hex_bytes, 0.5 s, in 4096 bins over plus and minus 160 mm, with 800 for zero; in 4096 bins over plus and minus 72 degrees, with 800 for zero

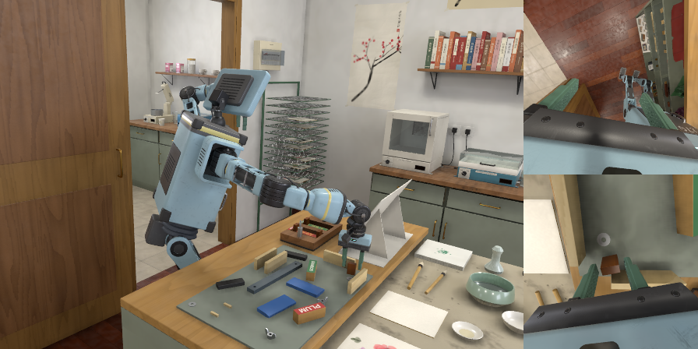R 363 696 1367, -1 100 0, -92 0 39, 47. L -100 341 2288, 0 100 0, 33 0 -94, 110. Base. Camera 742, 1 26 97, 100 -4 0

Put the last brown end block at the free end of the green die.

8007FF807800800800CC9800800800800800800000800800800
